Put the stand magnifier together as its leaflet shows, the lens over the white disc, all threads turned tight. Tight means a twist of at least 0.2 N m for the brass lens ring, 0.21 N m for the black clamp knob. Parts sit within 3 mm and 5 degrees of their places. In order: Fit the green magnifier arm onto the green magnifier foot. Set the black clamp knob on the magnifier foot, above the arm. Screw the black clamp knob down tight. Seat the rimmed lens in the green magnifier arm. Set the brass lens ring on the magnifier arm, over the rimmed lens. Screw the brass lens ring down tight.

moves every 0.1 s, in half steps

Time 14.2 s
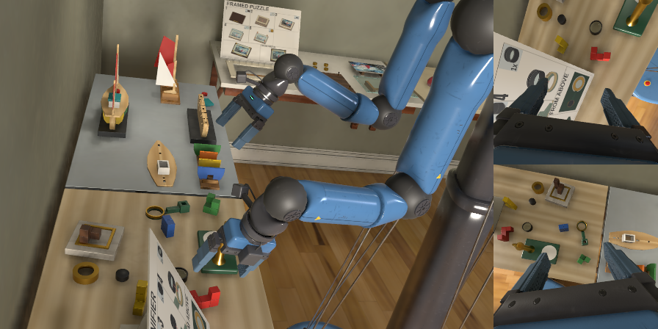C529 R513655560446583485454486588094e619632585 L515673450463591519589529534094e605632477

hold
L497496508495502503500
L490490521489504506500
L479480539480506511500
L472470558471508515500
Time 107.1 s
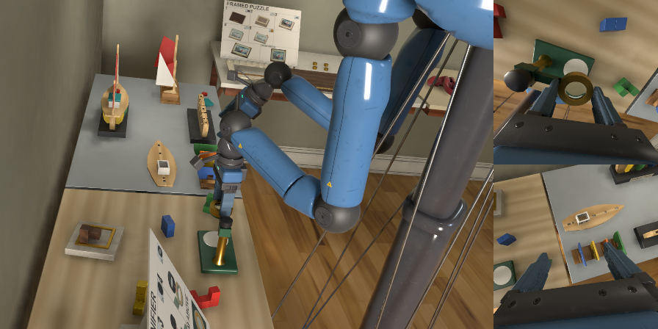C529 R509669599445583511499486599094e615646574 L516692531500600500483500599058e572645475

L502500499500616500500
L502500499500608500500
L502500499500566500500
L502500499500522500500
hold
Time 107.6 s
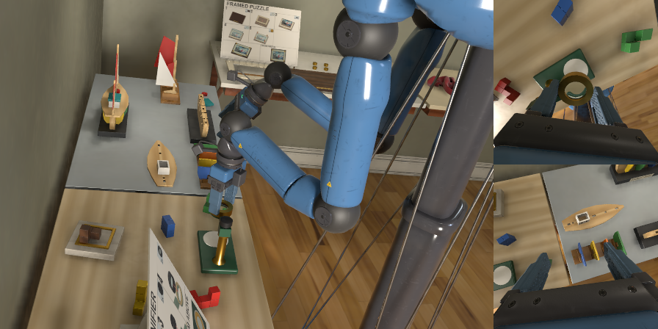C529 R509669599445583511499486599094e615646575 L516692531500600500554500584058e572645475

hold
L502500499500490500511
L502500499500476500500
L502500499500442500500
L502500499500410500500
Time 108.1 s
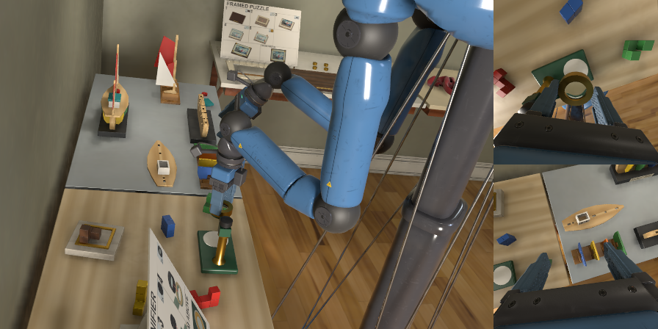C529 R509669599445583511499486599094e615646574 L516692531500600500534500594062e572645475

L500500500500394500500
L500498500500392500500
L500498500500394500500
L500500500500394500500
L500500500500394500500
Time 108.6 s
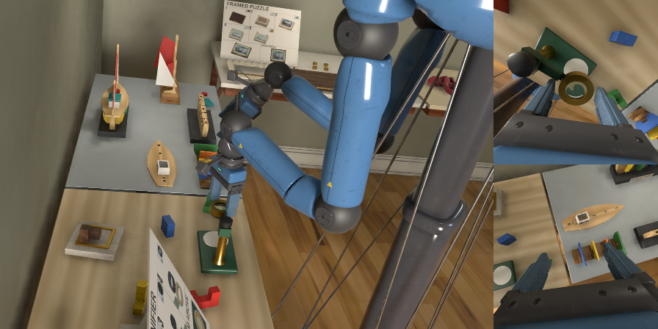C529 R509669599445583511499486599094e615646574 L516692531500600500438500578069e572645475

L500500500500394500500
L500500500500394500500
L500498500500394500500
L500498500500394500500
L500500500500394500500
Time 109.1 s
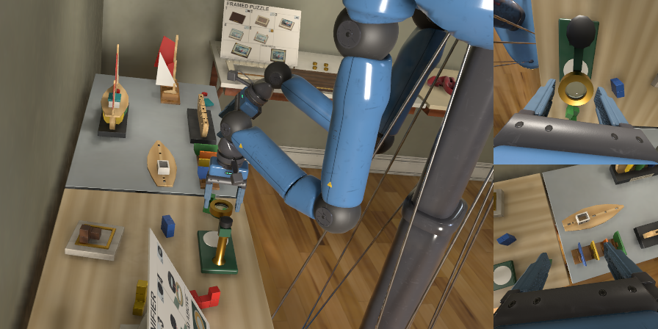C529 R509669599445583511499486599094e615646574 L516692531500600500401500488069e572645475

L500500500500394500500
L500500500500392500500
L500500500500392500500
L500500500500394500500
L500498500500394500500
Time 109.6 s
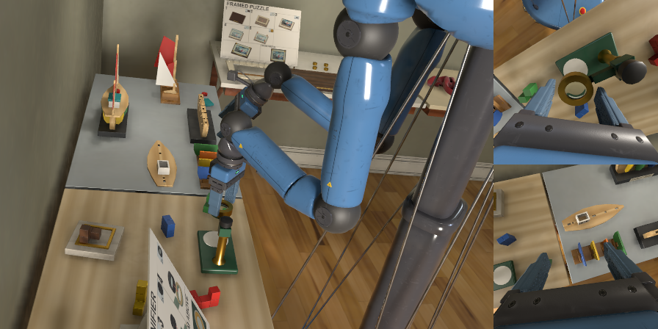C529 R509669599445583511499486599094e615646574 L516693531500600500460500409069e572645475

L500498500500402500500
L500500500500440500500
L500500500500480500500
hold
L500500500502500499500
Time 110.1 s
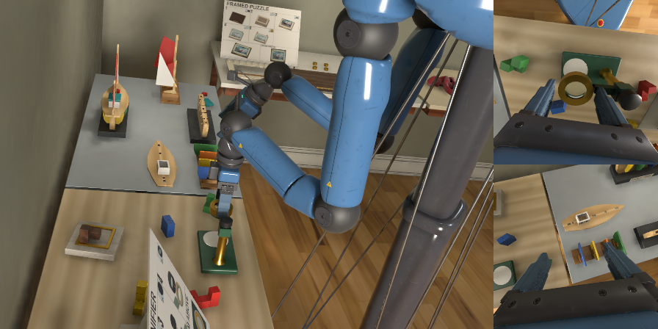C529 R509669599445583511499486599094e615646574 L516692531500600500506500400069e571645475

hold
hold
L502498499500500500495
hold
L500500500
hold
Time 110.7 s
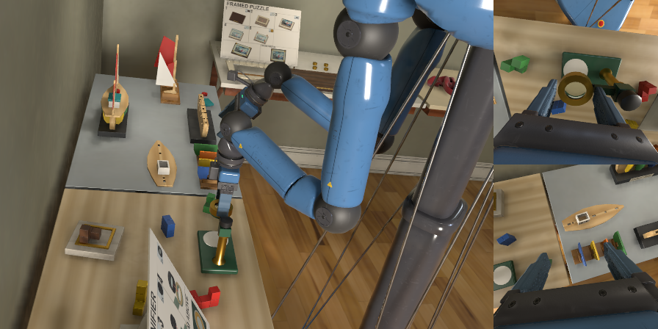C529 R509669599445583511499486599094e615646574 L516692531500600500506500400064e572645475

L500500500500500500495
hold
L500500500500500500495
hold
L500500500500504500495
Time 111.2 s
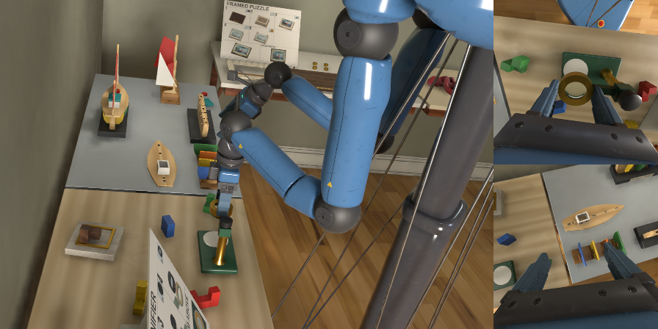C529 R509669599445583511499486599094e615646574 L516692531500600500506500400058e572645475

L500500500500522500500
L500500500500546500500
L500500500500570500500
L500500500500590500500
L500500500500598500500
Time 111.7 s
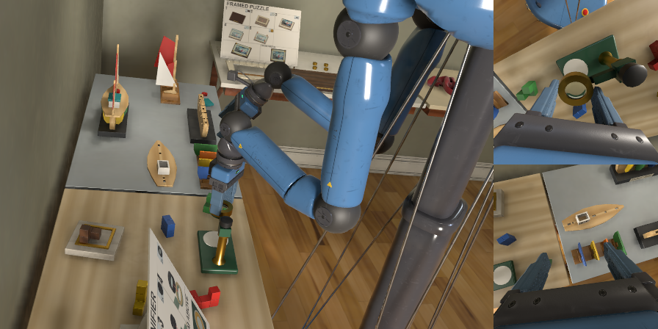C529 R509669599445583511499486599094e615646574 L516692531500600500447500415058e572645475

L500500500500598500500
L500500500500598500500
L500498500500600500500
L500500500500600500500
L500500500500598500500
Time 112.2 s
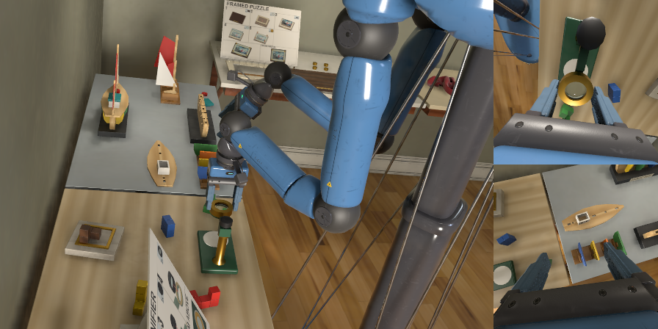C529 R509669599445583511499486599094e615646574 L516693531500600500400500494058e572645475

L500498500500592500500
L500498500500588500500
L500498500500586500500
L500498500500584500500
L500498500500584500500
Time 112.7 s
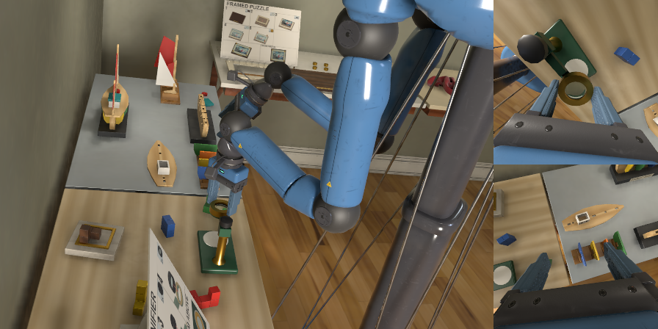C529 R509669599445583511499486599094e615646575 L516693531500600500428500569058e571646475

L500498500500586500500
L502498499502586499500
L502500499502586499505
L502500499500588500500
L500500500501588502500
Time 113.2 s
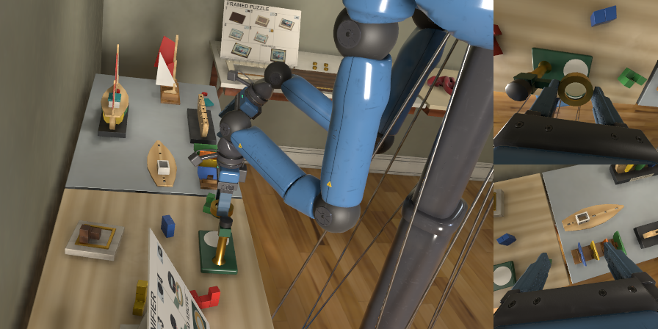C529 R509669600445583511499486599094e615646575 L516692531500600500501500600059e572645475

L500500500500586500500
L499500498500580500500
L499500498500550500500
L501500498500518500500
L501500496500504500505
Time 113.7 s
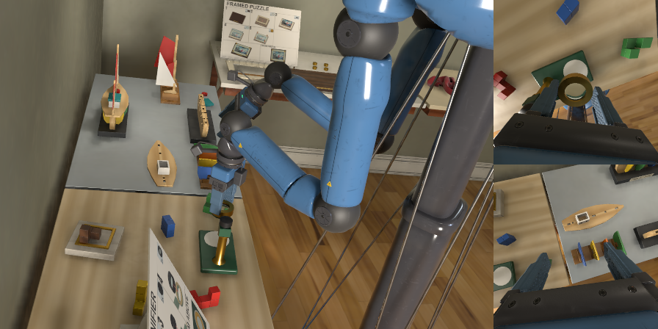C529 R509669600445583511499487599094e615646575 L516692532500600500546500589058e572645475

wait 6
L499500498500500500500
hold
hold
hold
L499500498500500500513
L501500496
hold
